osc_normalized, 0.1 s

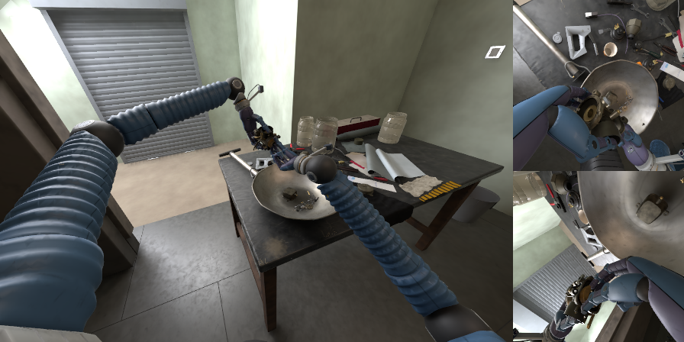R 745 254 258, 46 78 43, 27 34 -90, 28, tips 15 20 144, 23 63 142, 7 63 141, -9 36 58. L 762 292 279, -38 -84 -40, -31 -29 91, 76, tips 12 -11 142, 22 -102 142, 9 -102 141, -10 -96 137. Camera 147 44 537, 75 38 -54, 42 -91 -6

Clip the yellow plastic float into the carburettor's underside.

[-0.006, -0.013, -0.002, 0.000, 0.000, 0.000, 0.49, 0.000, 0.000, 0.000, 0.000, 0.000, 0.000, 0.000, 0.000, 0.000, 0.000, 0.000, 0.000, 0.000, 0.000, 0.000, 0.000, 0.000, 0.000, -0.05, 0.000, 0.000, 0.000, 0.000, 0.000, 0.000, 0.000, 0.000, 0.000, 0.000, 0.000, 0.000]
